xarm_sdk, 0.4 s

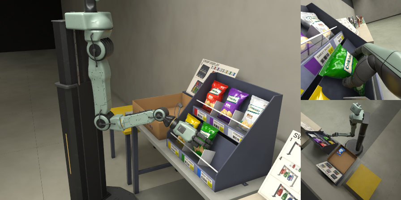R 612 186 882, 50 62 -61, 79 -61 3, 74, tips 19 10 149, 31 103 150, 9 104 150, -13 49 78. Base. Camera 1146 -1014 1562, -56 76 -33, 81 59 -1
arm.set_servo_cartesian([612.1, 186.1, 882.1, 176.8, -52.2, 55.2])
arm.set_gripper_position(549)
arm.move_thumb(19.0, 10.3, 149.1)
arm.move_index(30.8, 103.3, 150.1)
arm.move_middle(8.5, 104.1, 150.0)
arm.move_ring(-13.1, 48.7, 78.2)
base.move(0.0, 0.0, 0.0)

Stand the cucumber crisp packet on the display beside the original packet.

arm.set_servo_cartesian([610.4, 182.6, 884.9, 176.8, -52.2, 55.2])
arm.set_gripper_position(808)
arm.move_thumb(19.9, -7.9, 149.0)
arm.move_index(30.9, 120.4, 149.8)
arm.move_middle(8.5, 120.7, 150.3)
arm.move_ring(-13.1, 48.7, 79.9)
base.move(-0.1, 0.0, 0.0)
